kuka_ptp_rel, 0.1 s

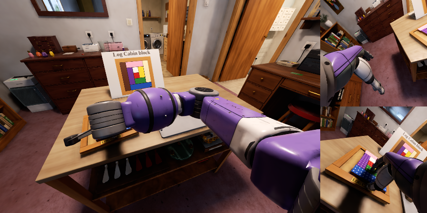R joints 108 33 -77 124 29 -102 86, 541 -63 47, 20 -4 -98, 97 -15 20, 43, tips 16 16 125, 24 74 126, 7 75 125, -10 42 58. L joints 114 79 -36 116 84 -98 32, 462 353 246, 0 0 -100, -100 0 0, 96, tips 15 12 123, 21 -106 124, 4 -106 125, -12 -107 122. Torso joints 262. Base. Head -35 37. Camera 199 -50 377, 65 -46 -61, -58 -81 0

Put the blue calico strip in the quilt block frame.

R: PTP_REL {A1 0.93, A2 -0.23, A3 1.17, A4 0.09, A5 1.38, A6 -0.95, A7 -0.61}
R: GRIP(57.7)
R: SET_thumb({thumb_x -0.4, thumb_y 2.4, thumb_z 0.1})
R: SET_ring({ring_x 0.0, ring_y -0.7, ring_z 1.6})
